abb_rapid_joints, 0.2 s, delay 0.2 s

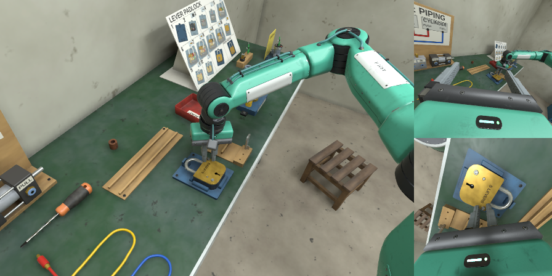R joints 91 77 -106 113 85 -77 105, 480 -443 49, -1 0 -100, 93 36 -1, 16. L joints 26 16 -7 133 -109 69 -6, 507 68 316, 42 -90 -7, -89 -43 15, 110. Torso joints 591. Base. Camera 410 115 675, 10 -71 -70, -97 -21 7
T_ROB_R: MoveAbsJ [91.2,77.5,-105.9,112.6,84.7,-76.6,104.5], vmax, fine, tool0;
T_ROB_R: g_MoveTo 15.6;
T_ROB_L: MoveAbsJ [25.9,16.1,-7.3,132.8,-109.0,69.5,-5.7], vmax, fine, tool0;
T_ROB_L: g_MoveTo 110.0;
Set_torso [591.2];
Set_base [0.0,0.0,0.0];

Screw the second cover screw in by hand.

T_ROB_R: MoveAbsJ [91.0,77.3,-105.5,112.5,84.8,-76.9,54.6], vmax, fine, tool0;
T_ROB_L: MoveAbsJ [25.7,16.1,-7.3,132.8,-109.0,69.5,-5.8], vmax, fine, tool0;
